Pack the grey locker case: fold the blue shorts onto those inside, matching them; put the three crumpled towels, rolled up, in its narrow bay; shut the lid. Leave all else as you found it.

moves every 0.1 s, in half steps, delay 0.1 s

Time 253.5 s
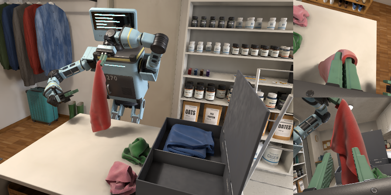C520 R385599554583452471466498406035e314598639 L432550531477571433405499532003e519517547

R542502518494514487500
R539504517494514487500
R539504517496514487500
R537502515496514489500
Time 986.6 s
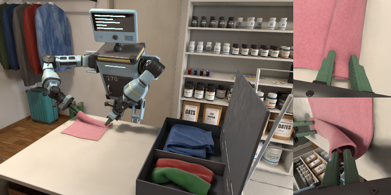C520 R381643563576563485437577507008e310566630 L435657549446582520534499594025e513551531

R484488503487488513500
R486490502489488510500
R488492502490488509500
R492496501494492506500
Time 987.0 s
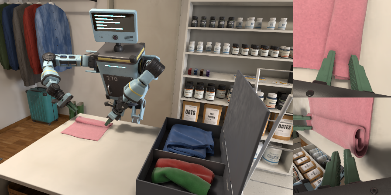C520 R377640564572568486431572494008e310563632 L435657549446582520534499594025e513551531

R498498501
hold
hold
R505500496492496502506 L500494500
R511500494485490507512 L502488499499498503503
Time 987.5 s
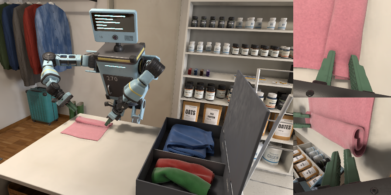C520 R377640564571569486429570491008e310562632 L435657549446582520534499594025e513551531

R513502496484486508500 L502484499499498503503
R513502496482486508507 L500482500500498500500
R515502495481486506500 L498482501501498502500
R515502495479486507507 L498482501501498502518e509486503
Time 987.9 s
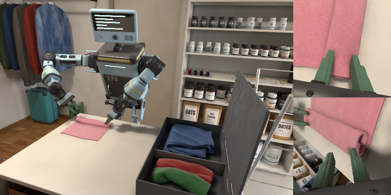C520 R379640563568571484427564476027e310562631 L435653549445582519533500594028e513547532

R515502495480484509500 L498484501e503488503
R515502495480484509508 L496484499500498500529e503486503
R515504495478482509500 L492488501e501490502
R515504495478480509508 L487488500498500501532e496494501
